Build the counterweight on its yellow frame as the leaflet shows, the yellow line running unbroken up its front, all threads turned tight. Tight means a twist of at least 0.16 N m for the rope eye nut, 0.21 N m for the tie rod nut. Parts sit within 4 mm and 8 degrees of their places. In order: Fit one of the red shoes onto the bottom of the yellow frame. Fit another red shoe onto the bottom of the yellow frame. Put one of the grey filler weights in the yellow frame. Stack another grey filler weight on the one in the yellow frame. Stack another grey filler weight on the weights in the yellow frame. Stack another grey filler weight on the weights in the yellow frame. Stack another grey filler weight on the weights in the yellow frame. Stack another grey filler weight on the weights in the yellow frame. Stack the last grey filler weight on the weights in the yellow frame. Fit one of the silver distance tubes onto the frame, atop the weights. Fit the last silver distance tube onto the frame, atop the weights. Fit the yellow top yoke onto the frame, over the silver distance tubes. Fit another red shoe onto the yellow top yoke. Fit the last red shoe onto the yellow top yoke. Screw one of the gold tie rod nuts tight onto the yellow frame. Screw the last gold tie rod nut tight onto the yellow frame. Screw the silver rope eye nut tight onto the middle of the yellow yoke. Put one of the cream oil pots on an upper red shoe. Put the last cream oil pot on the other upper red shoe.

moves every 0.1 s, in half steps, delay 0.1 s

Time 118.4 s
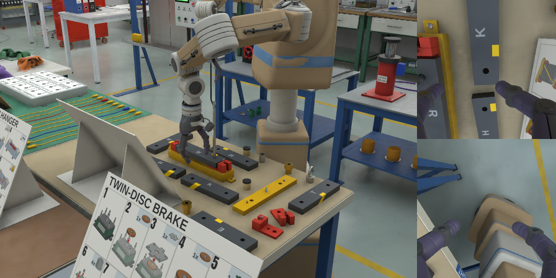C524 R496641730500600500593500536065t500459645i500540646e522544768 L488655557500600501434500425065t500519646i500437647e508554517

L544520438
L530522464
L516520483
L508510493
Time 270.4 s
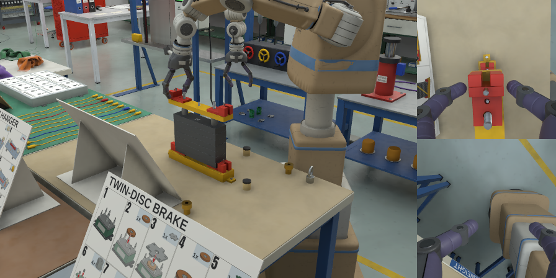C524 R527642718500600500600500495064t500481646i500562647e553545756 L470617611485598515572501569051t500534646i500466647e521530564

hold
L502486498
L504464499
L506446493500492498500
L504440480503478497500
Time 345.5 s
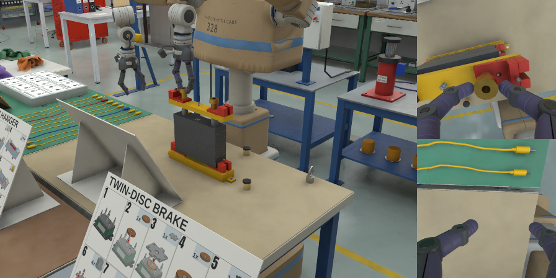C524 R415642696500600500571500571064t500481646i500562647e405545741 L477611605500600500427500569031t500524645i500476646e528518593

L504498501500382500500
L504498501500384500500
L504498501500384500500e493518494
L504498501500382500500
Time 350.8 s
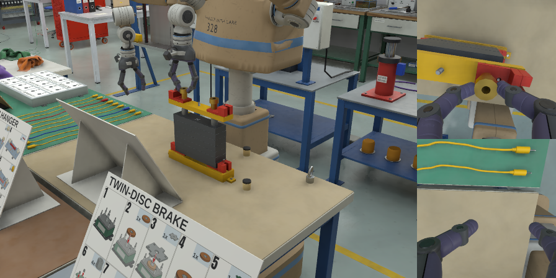C524 R415642696500600500571500571064t500481646i500562647e405545741 L477611605500600500429500571021t500519645i500481646e528513598

L504498501500618500500e498504500
L504498501500616500500e498504500
L504498501500616500500
L504498501500618500500
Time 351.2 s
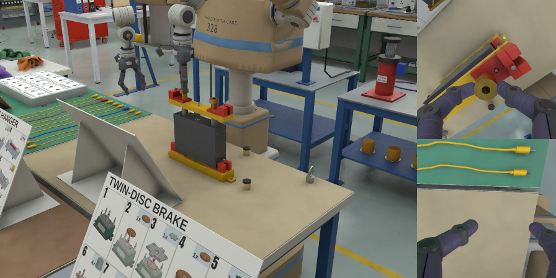C524 R415642696500600500571500571064t500481646i500562647e405545741 L477611605500600500508500600021t500519645i500481646e528513599

L504498501500610500500
L504498501500572500500
hold
hold
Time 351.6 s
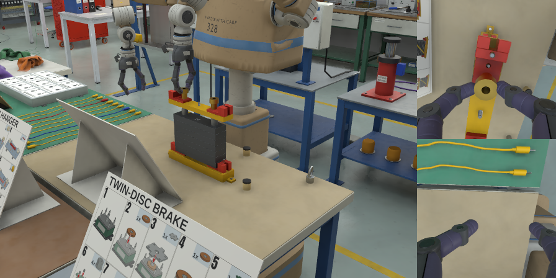C524 R415642696500600500571500571064t500481646i500562647e405545741 L477611605500600500557500582021t500518645i500481646e528510602

L504496501500500500500
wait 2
Lt500478490i500531485
L504498501500502500500t500492497i500511496
Lt500501500i500499500
L502498500500498500500t500503500i500497500
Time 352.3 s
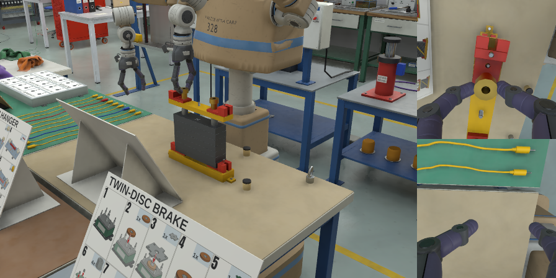C524 R416642696500600500571500571064t500481646i500562647e405545741 L477611605500600500557500582024t500519645i500479646e528510602

L502498498500472500500t500504500i500498500
L504498499500442500500
L504498501500414502500i500499500
L504498501500394502500
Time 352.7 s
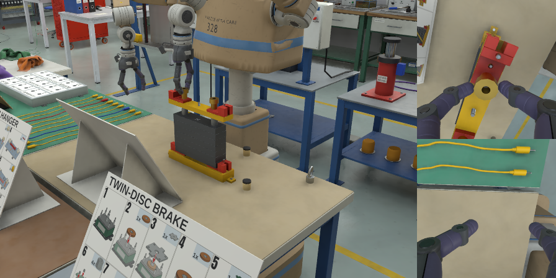C524 R415642696500600500571500571064t500481646i500562647e405545741 L477611605500600500523500597030t500523645i500477646e528512599

L504498499500386500500
L504498499500382500500t500501500
L502498500500386500500t500502500i500499500
L504498501500384500500
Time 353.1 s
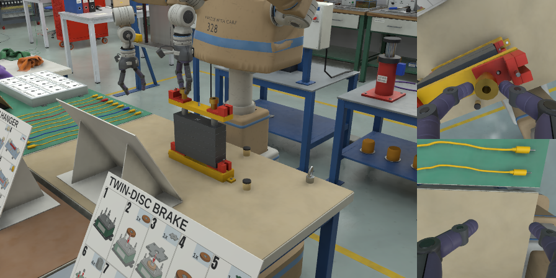C524 R415642696500600500571500571064t500481646i500562647e405545741 L477611605500600500443500582031t500524645i500476646e528517595

L504498501500384500500
L504498501500382500500t500501501e496518491
L504498501500382500500
L504498501500384500500
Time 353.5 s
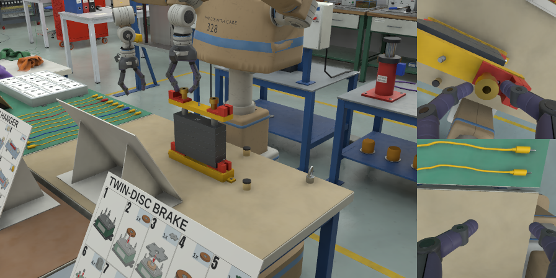C524 R415642696500600500571500571064t500481646i500562647e405545741 L477611605500600500401500511034t500526646i500476646e528520592

L504498501500382500500
L504498501500386500500e493518494
L504498501500384500500e494506501
L504498499500382500500e495500505
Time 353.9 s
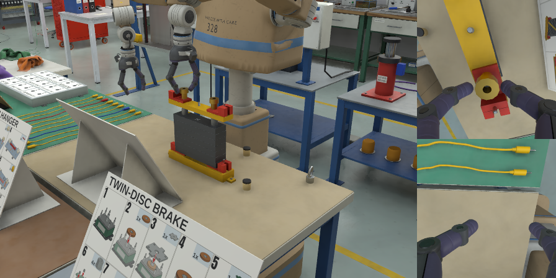C524 R415642696500600500571500571064t500481646i500562647e405545741 L477611605500600500426500433034t500526646i500476646e527524590

L504498501500382500500
L504498501500384500500e495504503
L502498500500386500500e495500505
L504496501500384500500e497498505
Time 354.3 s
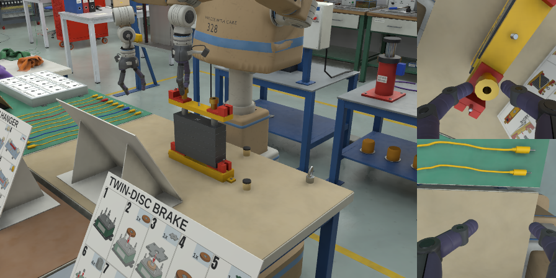C524 R415642696500600500571500571064t500481646i500562647e405545741 L477611605500600500503500400034t500526646i500476646e527524590

L504496501500384500500e498502502
L504498499500382500500e498500502
L504498499500384500500
L504498501500384500500e498502502
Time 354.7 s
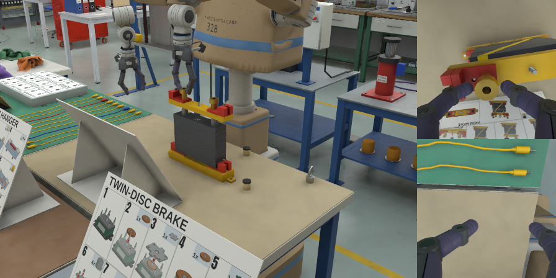C524 R415642696500600500571500571064t500481646i500562647e405545741 L477611604500600500577499436034t500526646i500476646e527524590

L504498501502382500500e499498504
L504498501500382502500e500498502
L504498501500384502500
L504498501500392500500e497512497
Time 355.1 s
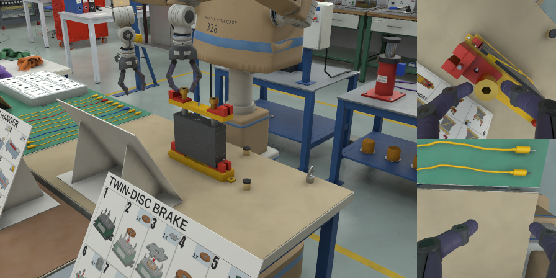C524 R415642696500600500571500571064t500481646i500562647e405545741 L477611605500600500599500515034t500526646i500476646e527524589

L504498499500430500500
L502496500500474500500
hold
L504498501
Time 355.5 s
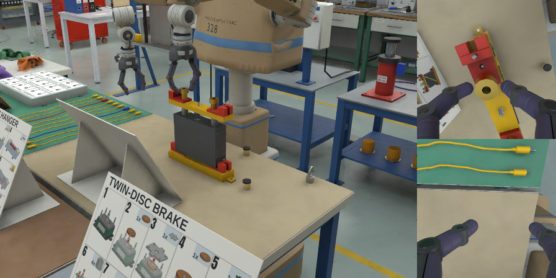C524 R415642696500600500571500571064t500481646i500562647e405545741 L477611605500600500589500545034t500526646i500476646e527525589

hold
hold
L504500499
hold
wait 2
